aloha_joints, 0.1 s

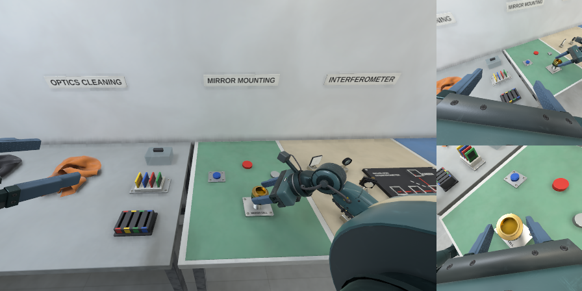R joints -27 44 23 130 -115 64 -19, 378 -316 83, 59 37 -72, 53 -85 0, 70. L joints 41 38 -9 134 -109 86 -5, 435 135 336, 59 -65 -48, -80 -55 -24, 110. Torso joints 436. Base. Camera 109 -37 528, 74 -34 -58, -42 -91 0
[0.722, 0.668, -0.158, 2.335, -1.905, 1.498, -0.088, 1.00, -0.464, 0.775, 0.403, 2.275, -1.999, 1.124, -0.327, 0.63, 0.436, 0.000, 0.000, 0.000]

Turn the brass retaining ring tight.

[0.722, 0.668, -0.158, 2.335, -1.905, 1.498, -0.089, 1.00, -0.367, 0.908, 0.322, 2.239, -1.949, 1.232, -0.296, 0.63, 0.436, 0.000, 0.000, 0.000]
